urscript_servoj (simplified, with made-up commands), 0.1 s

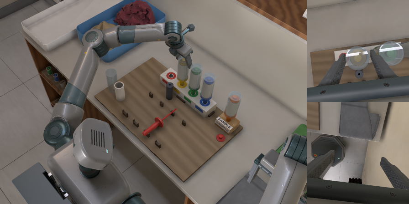R joints 5 133 23 92 -42 109 -162, 379 -468 477, 0 0 -100, 0 -100 0, 128. L joints 108 35 -90 83 -92 88 -132, 752 231 243, 35 0 -94, 0 -100 0, 67. Torso joints 583. Base. Camera -145 -535 1461, 41 45 -80, 74 -67 0
right: servoj([0.0864, 2.3291, 0.3934, 1.6066, -0.7367, 1.9087, -2.8297])
right: rq_move(0)
left: servoj([1.8835, 0.6155, -1.5737, 1.4536, -1.6061, 1.5387, -2.3010])
left: rq_move(122)
set_torso([0.583])
set_base([0.000, 0.000, 0.0000])

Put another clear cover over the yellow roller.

set_base([0.000, 0.000, -0.0004])
